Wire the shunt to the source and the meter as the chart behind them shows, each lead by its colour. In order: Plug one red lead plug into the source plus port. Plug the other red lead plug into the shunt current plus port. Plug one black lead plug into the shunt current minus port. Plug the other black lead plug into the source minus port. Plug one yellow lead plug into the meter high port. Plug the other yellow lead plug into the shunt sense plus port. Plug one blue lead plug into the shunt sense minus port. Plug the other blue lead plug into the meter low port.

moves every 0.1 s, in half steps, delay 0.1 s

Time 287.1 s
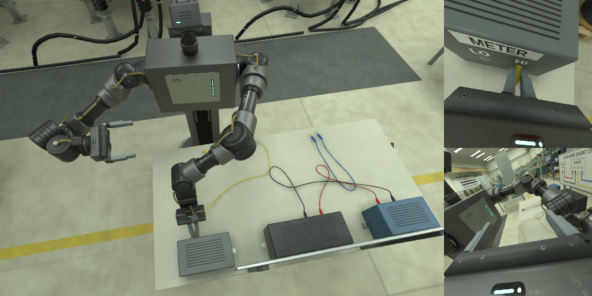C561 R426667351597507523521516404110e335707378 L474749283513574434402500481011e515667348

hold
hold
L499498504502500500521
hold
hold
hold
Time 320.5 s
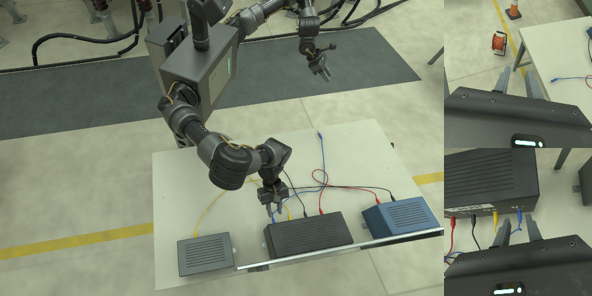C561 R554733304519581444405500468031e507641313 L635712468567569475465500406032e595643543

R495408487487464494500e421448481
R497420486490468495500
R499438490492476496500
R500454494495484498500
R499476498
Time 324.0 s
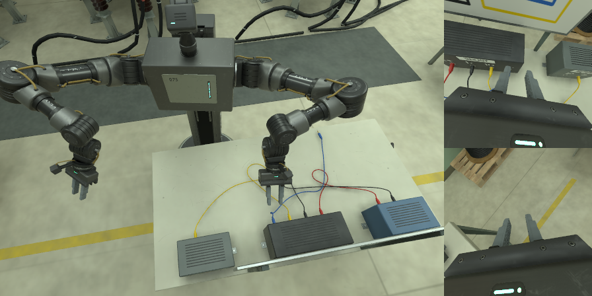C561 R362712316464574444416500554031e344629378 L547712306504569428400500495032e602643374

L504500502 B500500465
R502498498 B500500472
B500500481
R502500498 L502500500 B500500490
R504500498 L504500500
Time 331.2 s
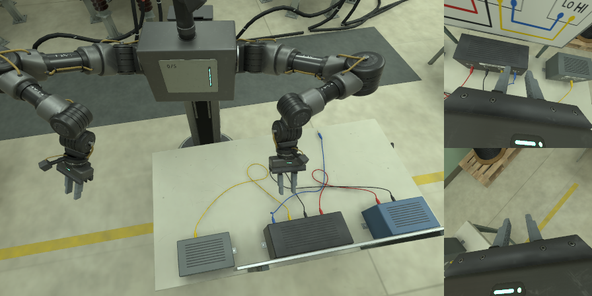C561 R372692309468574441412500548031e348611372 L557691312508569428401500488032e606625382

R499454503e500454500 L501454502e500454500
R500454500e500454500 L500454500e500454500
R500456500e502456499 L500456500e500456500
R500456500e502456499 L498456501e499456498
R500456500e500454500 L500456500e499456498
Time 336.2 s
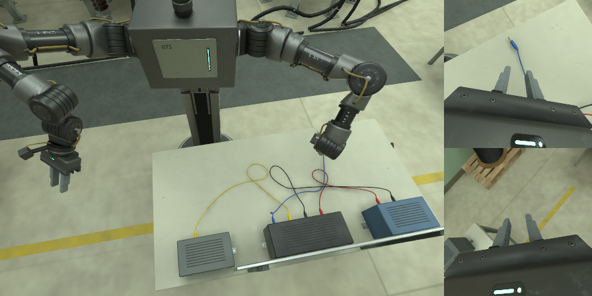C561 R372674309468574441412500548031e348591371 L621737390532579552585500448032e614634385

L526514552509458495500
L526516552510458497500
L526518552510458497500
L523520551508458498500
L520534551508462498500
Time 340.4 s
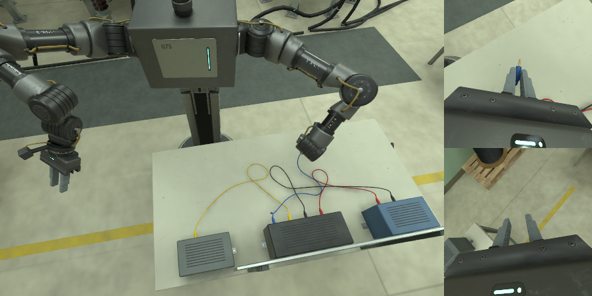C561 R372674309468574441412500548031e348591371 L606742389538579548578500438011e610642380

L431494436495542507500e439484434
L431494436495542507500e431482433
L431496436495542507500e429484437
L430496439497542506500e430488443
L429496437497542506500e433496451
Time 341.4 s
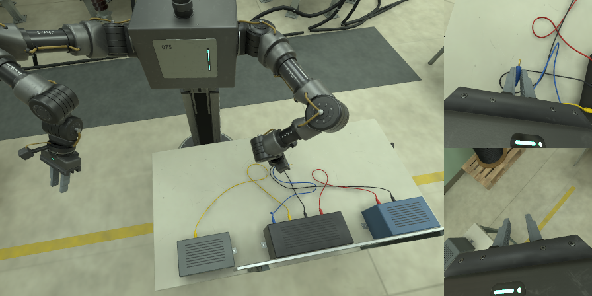C561 R372674309468574441412500548031e348591371 L573740359552585510520500402011e576636351

L425498442498544501500
L423500443499544498500
L424502445499542498500
L422502446498542497500
L423502447498542497500
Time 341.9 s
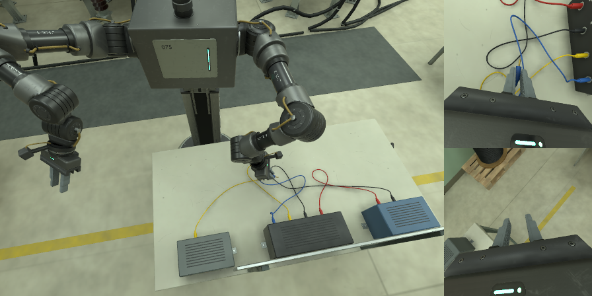C561 R372674309468574441412500548031e348591371 L555740346552585491484500401011e557636345

L422502448500544496500e421502488
L422502448497544495500e419502491
L424502449496542493500
L424502452496542493500
L421504451496542493500
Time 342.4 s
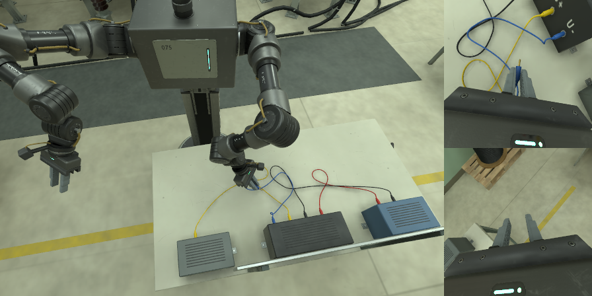C561 R372674309468574441412500548031e348591371 L537741333549583472451500413011e539637342

L421504451494542494500
L421504451493542495500
L421504451493544495500
L419504452493544495500
L419504452493542495500
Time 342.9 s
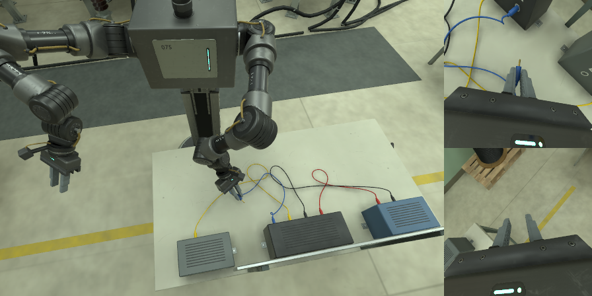C561 R372674309468574441412500548031e348591371 L516742320539578451422500437011e522640343

L417504453494542497500e471510505
L419502452492542498500e490518503
L417502453492544498500e508530502
L427510450492540498500e523540500
L437518444493534500500e534542499
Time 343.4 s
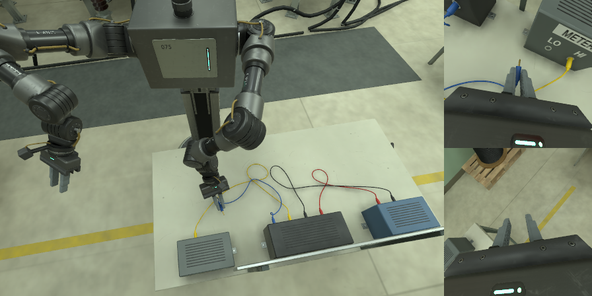C561 R372674309468574441412500548031e348591371 L498743310524574438407500464011e518643344

L459526445494526501500e536544502
L480526454e536540502
L495520471498506501500e529530502
L502510487
hold
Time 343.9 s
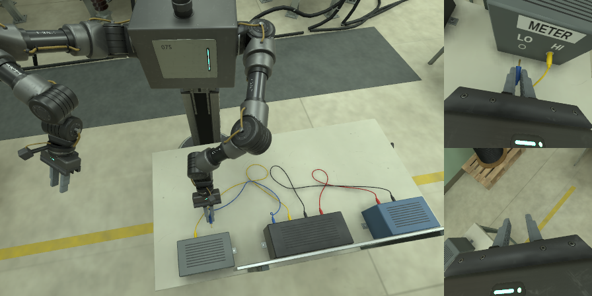C561 R372674309468574441412500548031e348591371 L489748299513572431402500482011e525653344

hold
hold
L502500499
hold
hold
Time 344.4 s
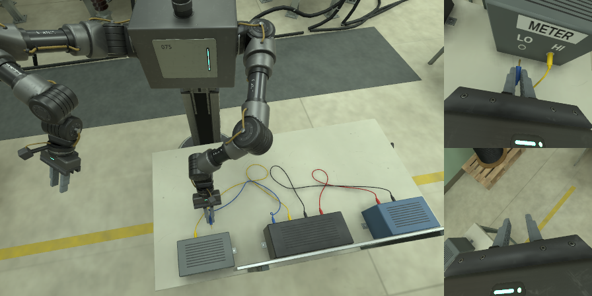C561 R372674309468574441412500548031e348591371 L489748298513572431402500482011e526653344

hold
L502500487500502500500e513504499
L505500472e525510499
L507500464
L508498465
L506498471
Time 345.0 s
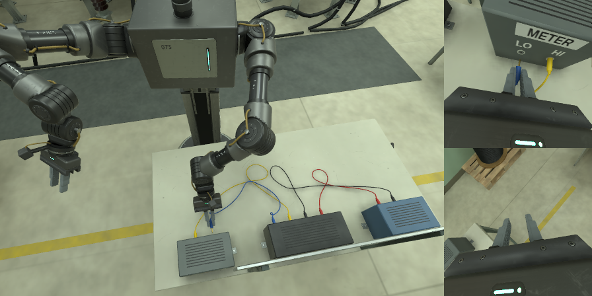C561 R372674309468574441412500548031e348591371 L490748294512572432402500483011e528655344

L504498475
L504500475
L506498471
L507498468
L507498468e507504500
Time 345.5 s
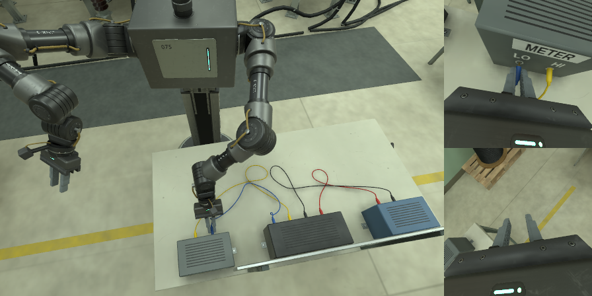C561 R372674309468574441412500548031e348591371 L491748288512572432402500483011e529654344

L506498471
L506498478
L503498494
L501498502e510508501
L500496504
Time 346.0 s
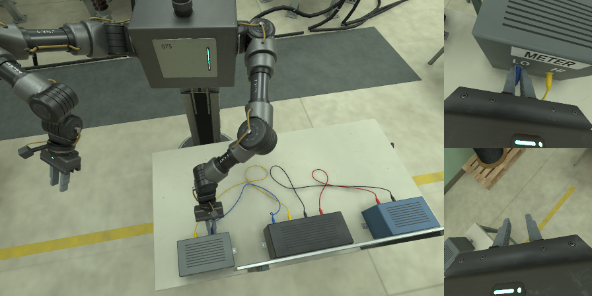C561 R372674309468574441412500548031e348591371 L491748286512573433401500483011e530655344

hold
hold
hold
hold
L499496503500500500529
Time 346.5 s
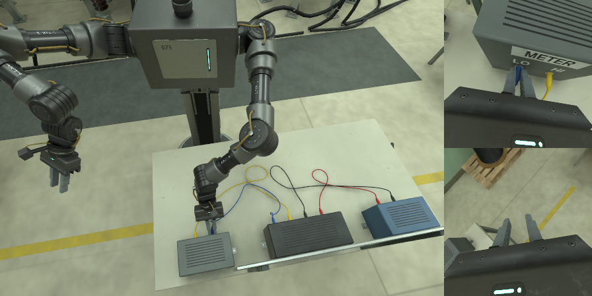C561 R372674309468574441412500548031e348591371 L491749286512572432401500483011e531656345

hold
hold
hold
hold
hold
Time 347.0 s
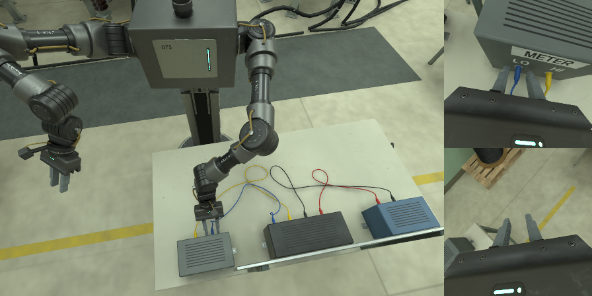C561 R372674309468574441412500548031e348591371 L491748287512572432401500483040e531656345

L501492509
L499470522
L500444544
L505428564
L511424584e519460493
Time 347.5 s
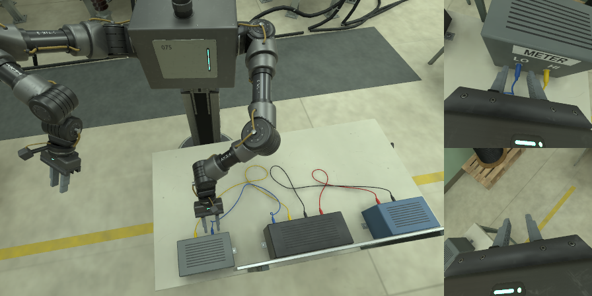C561 R372674309468574441412500548031e348591371 L491743290512572432401500483040e533653344

L520426595e499442491
L525434592e473422493
L526442584e452412498
L523454568e447420496
L517468550e448434502
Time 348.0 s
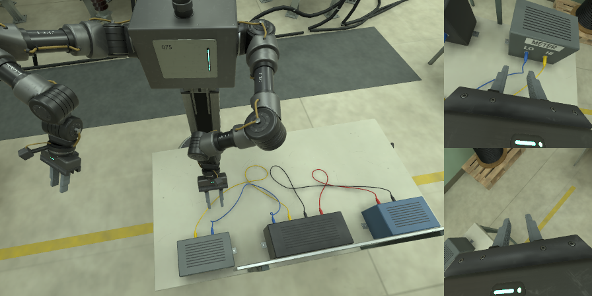C561 R372674309468574441412500548031e348591371 L495727311511572431401499484040e532638342

L514480531e460458502
Le476476502
hold
hold
hold
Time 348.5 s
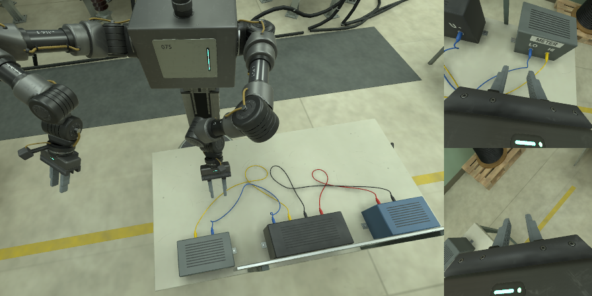C561 R372674309468574441412500548031e348591371 L498722318512572432401500483040e525629343

hold
hold
hold
hold
hold
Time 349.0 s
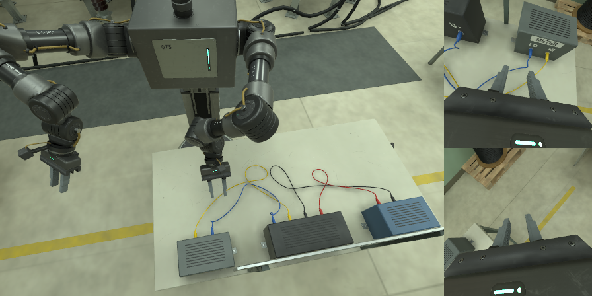C561 R372674309468574441412500548031e348591371 L498722318512572432401500483040e525629343

hold
hold
hold
hold
hold
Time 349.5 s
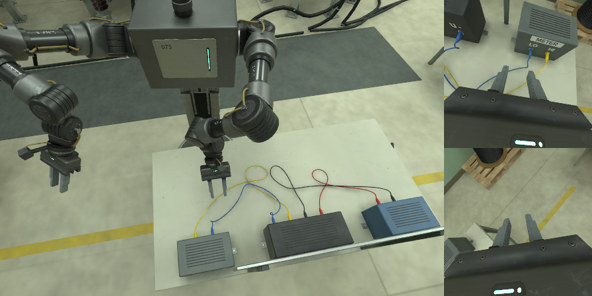C561 R372674309468574441412500548031e348591371 L498722318512572432401500483040e525629343

done
